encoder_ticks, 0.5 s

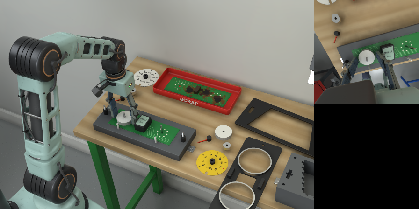R joints -8 9 3 120 -1 51 5, 406 71 27, -1 0 -100, 12 -99 0, 68. Torso joints 256. Base. Camera -358 -755 1163, 53 47 -70, 59 -80 -9
1961,2151,2087,3412,2038,2633,2102,68,256,0,0,2048

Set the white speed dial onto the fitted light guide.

1954,2184,2091,3312,2035,2700,2114,32,256,0,0,2048
